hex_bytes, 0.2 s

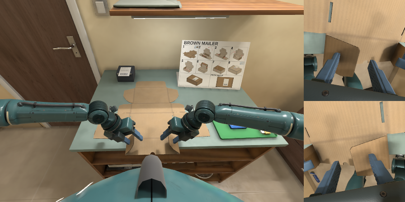R 75 503 271, -48 88 0, 88 48 1, 55. L -77 502 268, 47 88 1, 88 -47 2, 55. Base. Head 0 45. Camera 563, 0 71 71, 100 0 0

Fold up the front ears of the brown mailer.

7F67C59068008008008048028419028008008007F5800800800800800
